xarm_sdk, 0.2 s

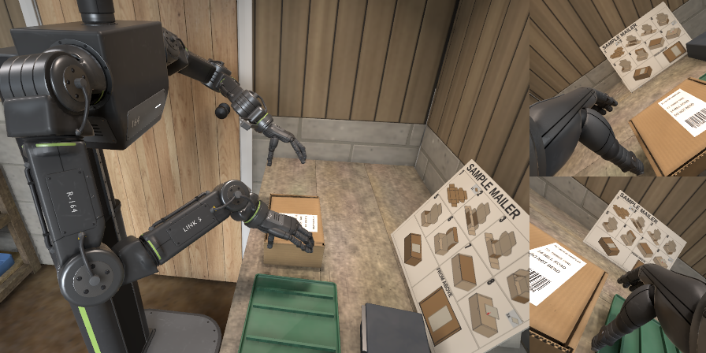R 464 -65 914, 23 15 -96, 97 -4 23, 81, tips 13 -10 103, 18 88 105, 3 89 105, -10 90 102, -23 86 87. L 437 186 1011, 18 -19 -97, -98 2 -18, 81, tips 13 11 103, 18 -90 104, 3 -89 106, -11 -90 102, -23 -86 87. Base. Camera 465 -686 1440, -9 87 -48, 99 11 2
right.set_servo_cartesian([464.3, -65.5, 914.4, 166.6, -8.7, 89.8])
right.set_gripper_position(850)
right.move_thumb(13.1, -10.2, 103.4)
right.move_index(18.0, 87.6, 104.8)
right.move_middle(3.5, 89.1, 105.2)
right.move_ring(-10.1, 89.9, 102.0)
right.move_little(-23.2, 86.5, 86.5)
left.set_servo_cartesian([436.7, 186.4, 1011.2, -169.2, -10.3, -93.2])
left.set_gripper_position(850)
left.move_thumb(12.5, 10.7, 102.9)
left.move_index(18.0, -89.6, 104.0)
left.move_middle(3.1, -89.3, 105.7)
left.move_ring(-10.7, -89.8, 102.0)
left.move_little(-23.1, -85.8, 86.9)
base.move(0.0, 0.0, 0.0)

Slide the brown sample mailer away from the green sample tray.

right.set_servo_cartesian([474.3, -65.8, 874.5, 176.5, -9.7, 89.2])
right.move_thumb(13.2, -10.2, 103.5)
right.move_index(18.0, 89.0, 104.6)
right.move_middle(3.5, 89.2, 105.1)
right.move_ring(-10.1, 90.2, 101.9)
right.move_little(-23.2, 88.1, 85.3)
left.set_servo_cartesian([435.8, 189.4, 1011.7, -169.2, -9.9, -93.1])
left.move_thumb(12.6, 10.9, 102.9)
left.move_index(18.1, -89.7, 104.5)
left.move_middle(3.2, -89.6, 105.6)
left.move_ring(-10.4, -89.6, 102.1)
left.move_little(-23.5, -87.8, 85.6)
